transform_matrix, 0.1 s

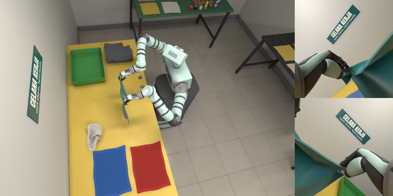R 581 81 384, 44 7 -89, 90 0 44, 0, tips 13 32 104, 19 41 105, 3 40 106. L 581 284 384, 53 5 -85, -84 -8 -53, 0, tips 11 -34 104, 18 -45 105, 3 -45 107. Base. Camera 671 890 1532, -20 -46 -87, -97 24 9
right matrix: -0.035 0.897 0.442 0.581 0.997 0.003 0.073 0.081 0.064 0.443 -0.894 0.384; gripper: 0.000; thumb: 0.013 0.032 0.104; index: 0.019 0.041 0.105; middle: 0.003 0.040 0.106
left matrix: 0.092 -0.844 0.528 0.581 -0.996 -0.075 0.052 0.284 -0.004 -0.531 -0.848 0.384; gripper: 0.000; thumb: 0.011 -0.034 0.104; index: 0.018 -0.045 0.105; middle: 0.003 -0.045 0.107
base: 0.000 0.000 0.000

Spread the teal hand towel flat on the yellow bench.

right matrix: -0.030 0.887 0.460 0.608 0.998 0.002 0.061 0.056 0.053 0.461 -0.886 0.383; thumb: 0.019 0.072 0.076; index: 0.012 0.011 0.085; middle: 0.005 0.024 0.095
left matrix: 0.088 -0.841 0.534 0.607 -0.996 -0.074 0.049 0.259 -0.002 -0.536 -0.844 0.383; thumb: 0.019 -0.073 0.076; index: 0.016 -0.020 0.089; middle: 0.005 -0.026 0.095
